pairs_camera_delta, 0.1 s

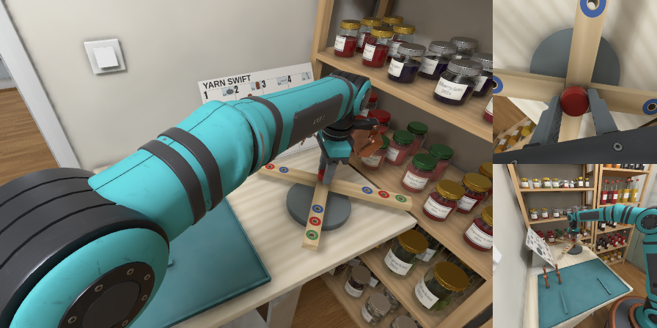R 206 25 721, -1 78 63, -4 -63 78, 34. Base. Camera 596, 1 -78 -63

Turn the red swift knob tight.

position x=+0 y=+0 z=+0 rotation rx=-0.4 ry=+25.7 rz=+20.7 grip=-12
